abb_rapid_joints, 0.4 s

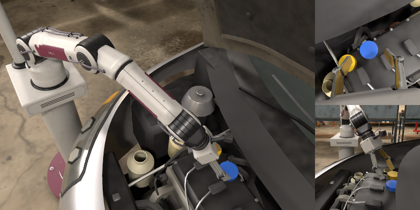R joints 72 65 47 32 47 -61, 380 -737 457, 50 -27 -83, -47 -88 0, 100. Camera -57 -956 1229, 39 54 -75, 83 -55 3
MoveAbsJ [71.5,64.5,46.5,31.9,47.2,-61.0], vmax, fine, tool0;
g_MoveTo 99.9;

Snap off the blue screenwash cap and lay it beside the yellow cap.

MoveAbsJ [74.9,48.9,70.0,37.1,42.6,-70.6], vmax, fine, tool0;
g_MoveTo 120.6;
